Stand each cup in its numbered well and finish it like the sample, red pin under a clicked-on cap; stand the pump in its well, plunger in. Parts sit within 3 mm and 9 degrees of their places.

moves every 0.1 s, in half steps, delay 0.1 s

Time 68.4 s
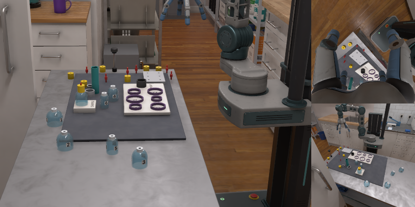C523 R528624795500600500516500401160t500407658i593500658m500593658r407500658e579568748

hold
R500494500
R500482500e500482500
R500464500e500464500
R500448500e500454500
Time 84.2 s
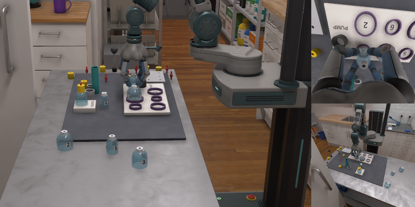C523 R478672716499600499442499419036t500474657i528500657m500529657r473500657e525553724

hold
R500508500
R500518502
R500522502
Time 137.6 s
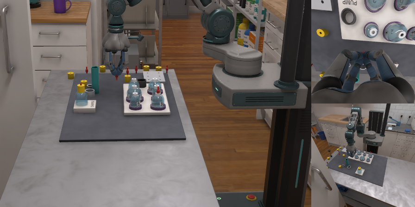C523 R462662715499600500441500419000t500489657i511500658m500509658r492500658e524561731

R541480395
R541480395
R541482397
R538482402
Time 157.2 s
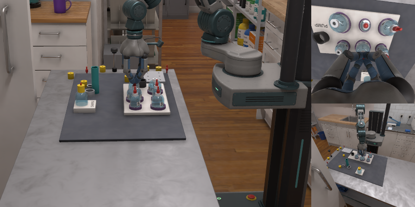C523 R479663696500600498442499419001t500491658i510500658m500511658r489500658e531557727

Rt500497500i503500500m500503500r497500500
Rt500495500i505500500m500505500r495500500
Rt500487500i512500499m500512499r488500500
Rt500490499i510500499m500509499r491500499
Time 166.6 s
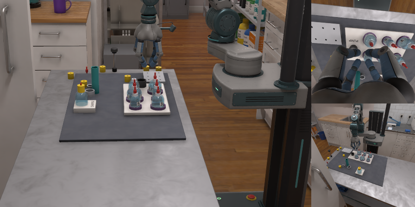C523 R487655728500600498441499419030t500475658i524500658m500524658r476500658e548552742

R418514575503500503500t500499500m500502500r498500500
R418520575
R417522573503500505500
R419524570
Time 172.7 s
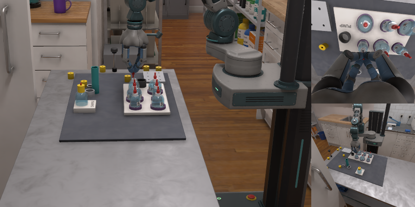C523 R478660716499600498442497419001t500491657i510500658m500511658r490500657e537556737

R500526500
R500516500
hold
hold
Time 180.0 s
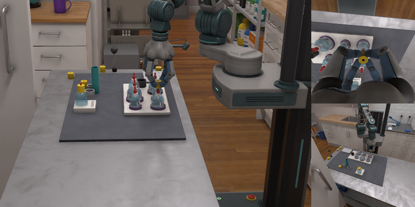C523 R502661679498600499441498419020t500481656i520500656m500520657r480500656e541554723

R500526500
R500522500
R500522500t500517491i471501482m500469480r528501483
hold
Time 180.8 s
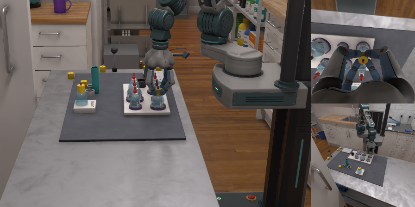C523 R502667679498600498441497419020t500481656i519500656m500520656r480500656e540556721

R500492500
R500492500
hold
hold
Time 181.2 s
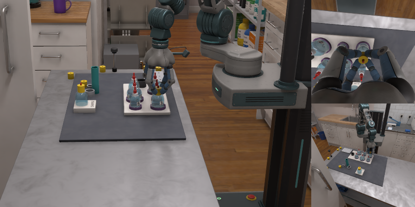C523 R502666679498600499441498419020t500481656i519500656m500520656r480500656e540555722

hold
R500504500t500509496i485500492m500484491r515500492
R500508500t500499500i501500500m500499500r500500501
R500508500t500498500i502500500m500502500r498500500
Rt500496500i504500500m500504500r496500500
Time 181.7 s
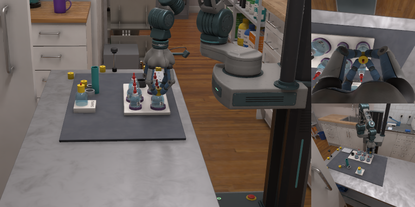C523 R502667679498600499441498419023t500479656i521500657m500522657r479500657e540555721

Rt500493500i508500500m500507500r492500500
Rt500491501i509500500m500509500r491500500
Rt500494501i506500501m500506501r494500501
hold
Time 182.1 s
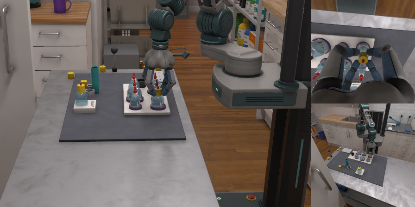C523 R502667679498600499441498419036t500473656i528500657m500528657r472500657e540556721

R500488500
R500470502
R499452515
R500438537500502500500
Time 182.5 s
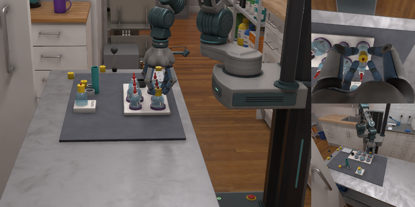C523 R502664679498600499441498419042t500470657i530500658m500531658r469500658e541555722

R500442566t500496500i503500500m500503500r497500500
R501460590500504498500
R500480604502504498500
R501496608502506500500
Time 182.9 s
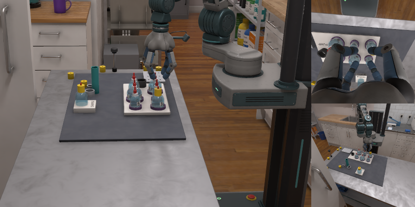C523 R502653694498600498440497420047t500467657i533500658m500533658r467500658e552551736

R501506610502506500500
R501512610502506500500
R501518608502506500500
R500522606502506500500
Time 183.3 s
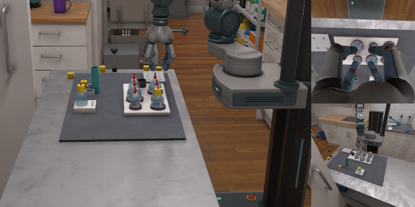C523 R502654717498600499437498423049t500466657i533500658m500534658r467500658e559551743

R500524606502506500500
R500526606502506500500
R500528606502506500500
R500530606502506500500
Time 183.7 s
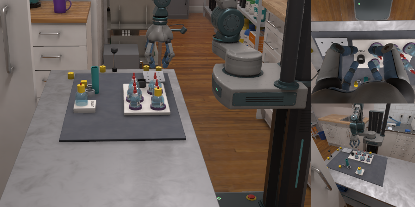C523 R502660739499600499433499425049t500466657i533500658m500534658r466500658e560551747

R500530606502506500500e488514529
R500528604500506500500
R502528604500506500500
R500528604
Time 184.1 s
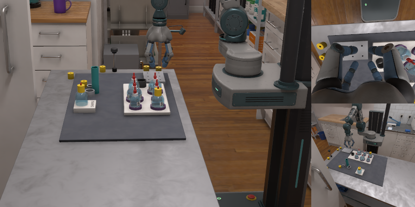C523 R502666762500600499430499428049t500466657i533500658m500534658r466500658e556554754

R500530606502504500500
R500530606502506500500
R500528604502506502500
R499528600502504502500
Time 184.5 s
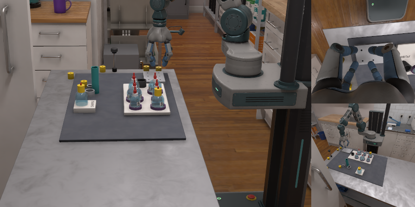C523 R502672784500600499428499430049t500466657i533500658m500534658r466500658e550559764

R502528585
R501528563502502500500
R499522535
R499510515
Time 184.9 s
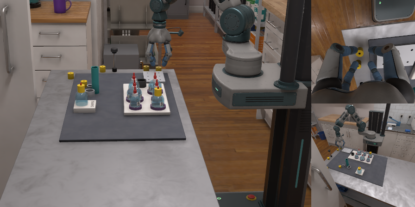C523 R502678800500600499427500432049t500466657i533500658m500534658r466500658e546564772

R498502502
hold
hold
R500514498
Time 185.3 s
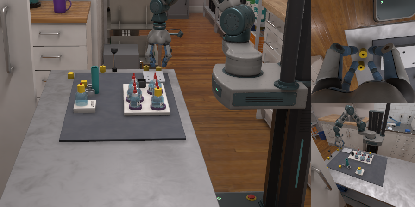C523 R502679801500600500427500432049t500466657i533500658m500534658r466500658e546565772

R500528498t500505501i494500500m500493500r506500500
R500534500t500511501i488500500m500487500r512500500
R500528500t500512500i488500500m500487500r512500500e494518509
R502516500t500514500i487500500m500487500r513500500
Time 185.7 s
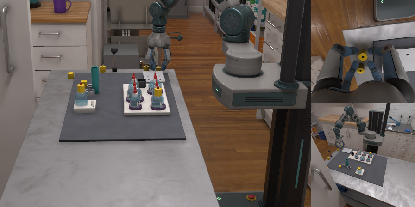C523 R502684801500600500427500432034t500473658i526500658m500526658r473500658e544568774

Rt500504498i495500498m500495498r505500498
Rt500510495i486500493m500485492r514500493
Rt500516490i475500485m500474484r525500485
Rt500520489i471500482m500470481r529500482
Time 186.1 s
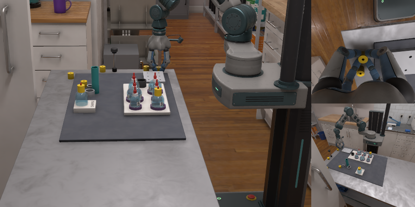C523 R502686801500600500427500432021t500480657i520500657m500520657r480500657e544568774

Ri471500482m500470481r529500482
hold
R500488498
R499468494
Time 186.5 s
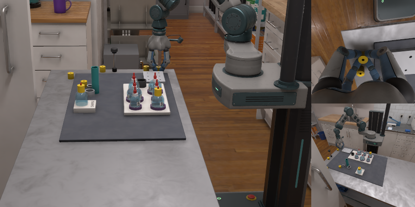C523 R502685801500600500427500432019t500481656i519500656m500519657r481500656e544568774

R495450475
R488442445500498500500
R483444420500496500500
R482452406500496500500
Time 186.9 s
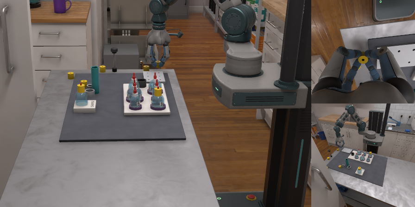C523 R500675793499600500427500431019t500481656i519500656m500519657r481500656e549561766

R480464398500496498500
R479472394498496498500
R477476392498494500500
R479478392
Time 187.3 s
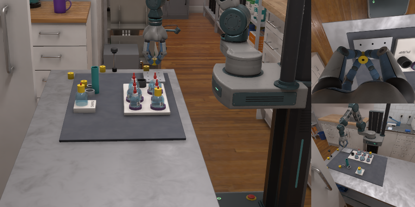C523 R496668772499600500430500429019t500481656i519500656m500519657r481500656e550556756

R479480392500494500500
R479482392500494498500
R477480392498494498500
R477480392498494500500
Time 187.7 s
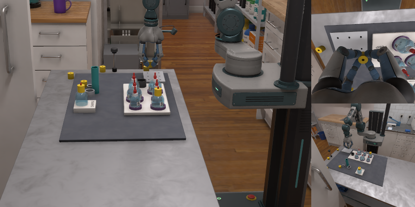C523 R492663749500600501432500426019t500481656i519500656m500519657r481500656e549554747

R479480392498494500500e485502468
R479480392500494500500e483504467
R479480394500494500500
R477480392498494500500
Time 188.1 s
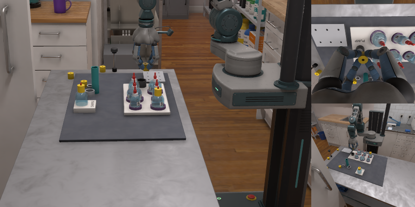C523 R488659727499600501436500424019t500481656i519500656m500519657r481500656e545554740

R477480392498494500500
R479482394
R479482392500496500500
R479480392500494500500
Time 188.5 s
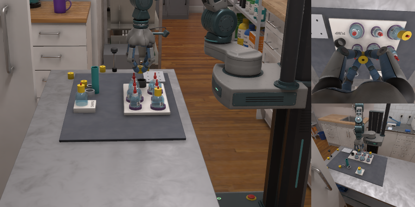C523 R483655704499600500438500421019t500481656i519500656m500519657r481500656e539554731

R479484394
R480490398498496500500
R482502416
R488518443
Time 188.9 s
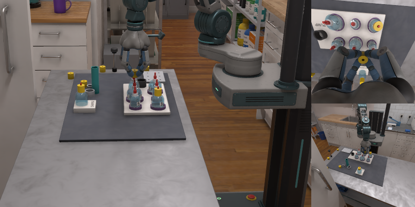C523 R479652682499600500441500419019t500481656i519500656m500519657r481500656e531556720

R494522471
R498514490
hold
hold
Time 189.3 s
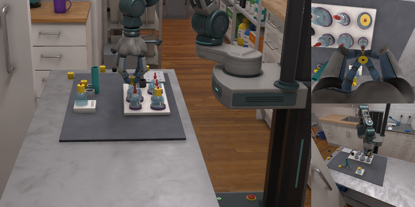C523 R478655676499600500441500419019t500481656i519500656m500519657r481500656e528558717

R500498500500498500500
hold
R500500500
hold
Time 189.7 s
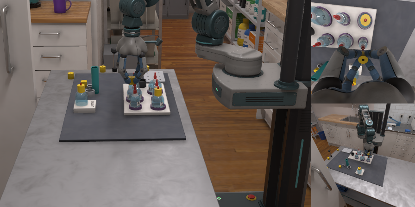C523 R478655676499600500442499419019t500481656i519500656m500519657r481500656e528558717

hold
R513512503i471500481r529500481
R524526505
R521538504e502510500
R509542502e495516497
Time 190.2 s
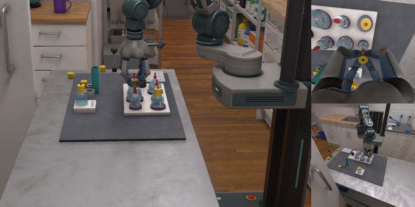C523 R481660677499600500442499419019t500481656i519500656m500519657r481500656e529558717

R500536502
R500528500
R502522500
R502524500
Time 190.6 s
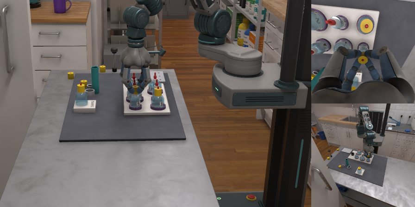C523 R481666677499600500442499419019t500481656i518500656m500519657r481500656e527561715

R498514500
hold
R500504500
R500498500
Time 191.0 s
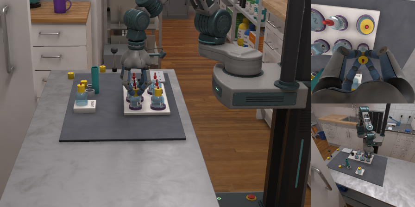C523 R481667677499600500442499419018t500481656i519500656m500519657r481500656e527561715

R500494500
R500490500
hold
hold
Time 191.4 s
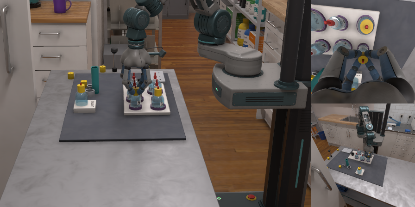C523 R481666677499600500442499419018t500481656i519500656m500519657r481500656e528560716

hold
R500504500t500514493i478500487m500477486r523500487
R500508500t500505498i492500496m500492496r508500496
Rt500499500i501500500m500501500r499500500
R500502500t500497500i503500500m500503500r497500500
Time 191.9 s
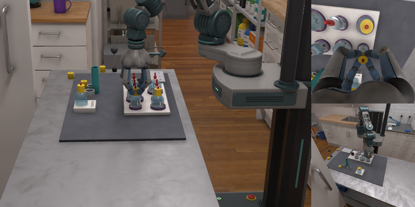C523 R481667677499600500442499419020t500480657i519500656m500520657r480500657e527561715

Rt500495500i505500500m500505500r495500500
Rt500490500i509500500m500510500r491500500
Ri509500501
Rt500495501i506500501
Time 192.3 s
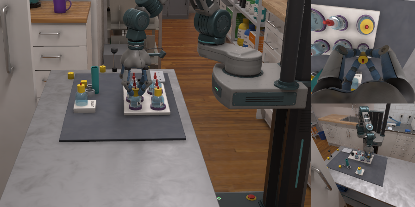C523 R481667677499600500442499419031t500475657i524500657m500525657r475500657e527561715

R500496500
R500478502
R500456510
R501440533
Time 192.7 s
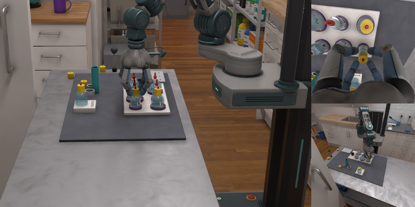C523 R481665677499600500442499419042t500470658i530500657m500531657r470500657e528560716

R502436559t500497500i504500500m500503500r497500500
R504450587
R506470605i503500500r497500501
R508490613
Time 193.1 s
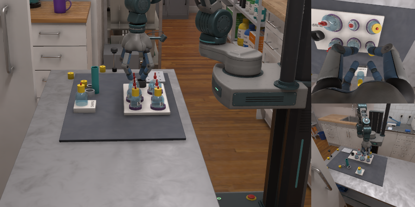C523 R482653691499600500442499419047t500467658i533500657m500533657r468500657e537555729

R508500613
R506508613
R506514613
R506518613
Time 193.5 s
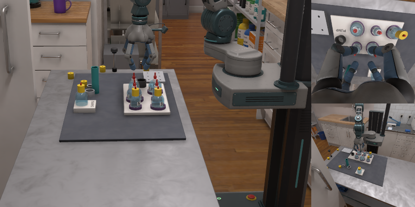C523 R483653715499600499442499419048t500467658i533500657m500534657r466500658e544553738

R507520611
R507524611
R507526611
R505526611e500514539
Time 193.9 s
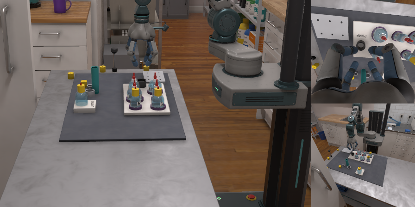C523 R484658739499600499442499419048t500467658i534500657m500534657r466500658e546554746

R505526609
R507526611
R505526609
R505526609
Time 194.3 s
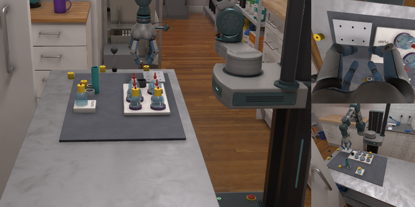C523 R486663762499600499442499419048t500467658i534500657m500534657r466500658e544557754

R507526611502502500500
R507526611
R505528609
R506532605
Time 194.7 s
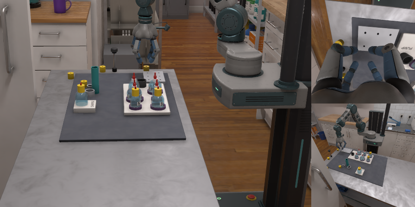C523 R487669785500600500441500419048t500467658i534500657m500534657r466500658e541562765

R506538595e487540552
R504542569
R502538540
R499522515
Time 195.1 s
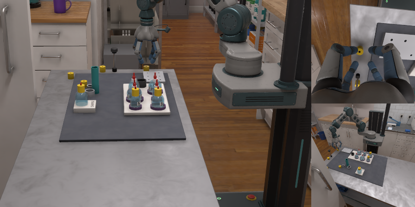C523 R488677803500600499441500419048t500467658i534500657m500534657r466500658e538570774

R498508502
hold
R500500500500500500500
hold
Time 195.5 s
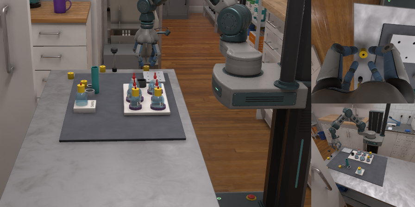C523 R488679804500600500441500419048t500467658i534500657m500534657r466500658e537570774

hold
R500508498
R500524498t500501500i499500500r502500500
R500532498t500512500i488500500m500489500r513500500
